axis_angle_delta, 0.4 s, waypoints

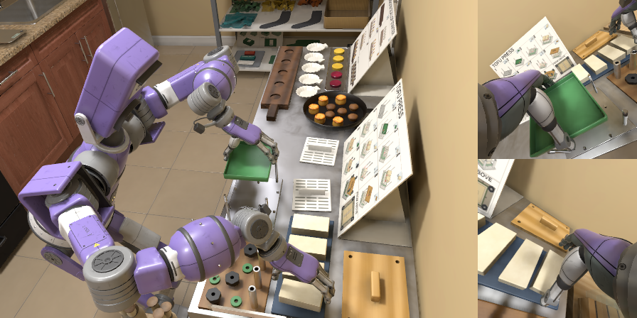R 641 -215 67, -1 0 -100, 99 -11 -1, 96, tips 15 -18 120, 21 111 121, 4 112 122, -12 112 119. L 458 98 164, 3 0 -100, -100 -1 -3, 96, tips 15 22 117, 21 -115 119, 4 -118 117, -12 -114 117. Base. Camera 705 -759 936, -24 72 -65, 97 23 -10

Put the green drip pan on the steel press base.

right position: 0.0 0.0 0.0; thumb: 0.0 -0.1 0.0; index: 0.0 0.0 0.0; middle: 0.0 0.0 0.0; ring: 0.0 0.0 0.0
left position: -0.1 -1.7 -7.9; rotation: -0.77 0.52 -0.36 0.2; thumb: -0.1 -0.8 0.3; index: 0.0 0.8 0.3; middle: 0.0 -0.1 -0.1; ring: 0.0 0.4 0.1
base: 0.0 0.0 0.0
